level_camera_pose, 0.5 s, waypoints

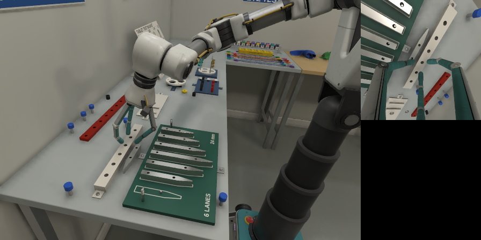R -138 416 532, -27 96 6, -94 -28 20, 38, tips 0 -25 199, 22 13 200, -22 12 199. Base. Camera 473, 4 54 84, 100 -7 0
R466604383473596506406472520038t500500500i500500500m500500500 B500500500

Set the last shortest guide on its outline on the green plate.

R466609383473596506406472520038t500501500
